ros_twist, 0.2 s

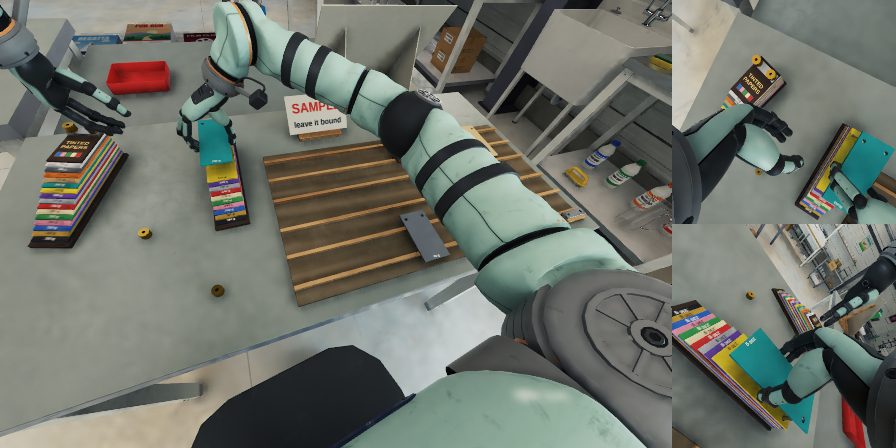R 631 -9 88, 8 0 -100, 7 100 0, 54, tips 15 4 104, 19 71 106, 3 70 106. L 659 119 148, -18 -70 -69, -33 -62 72, 30, tips 13 -18 104, 20 -60 106, 5 -61 105. Base. Head -26 46. Camera 176 -35 428, 46 -30 -84, -42 -90 9

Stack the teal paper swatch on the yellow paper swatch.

right_twist: {linear: {x: 0.000, y: 0.001, z: -0.021}, angular: {x: 0.00, y: 0.00, z: 0.00}}
right_gripper: {position: 0.039}
right_thumb: {thumb_x: 0.000, thumb_y: 0.000, thumb_z: 0.000}
right_index: {index_x: 0.000, index_y: 0.000, index_z: 0.000}
right_middle: {middle_x: 0.000, middle_y: 0.000, middle_z: 0.000}
left_twist: {linear: {x: 0.000, y: 0.000, z: 0.000}, angular: {x: 0.00, y: 0.00, z: 0.00}}
left_gripper: {position: 0.030}
left_thumb: {thumb_x: 0.000, thumb_y: 0.000, thumb_z: 0.000}
left_index: {index_x: 0.000, index_y: 0.000, index_z: 0.000}
left_middle: {middle_x: 0.000, middle_y: 0.000, middle_z: 0.000}
cmd_vel: {linear: {x: 0.000, y: 0.000}, angular: {z: 0.00}}
head: {pan: 0.00, tilt: 0.00}
